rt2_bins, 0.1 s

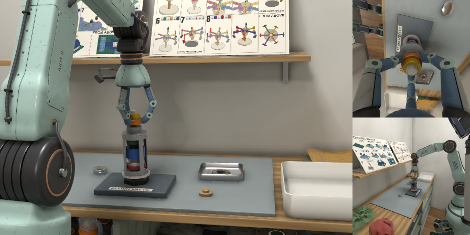R 437 1 210, 0 0 -100, 97 -23 0, 39, tips 0 -28 146, 26 15 145, -23 13 146. Base. Camera -663 -463 450, 94 29 -20, 29 -96 -3

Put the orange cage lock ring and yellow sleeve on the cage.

0 128 128 128 128 128 86 211 128 128 128 128 128 128 128 128 128 128 128 128
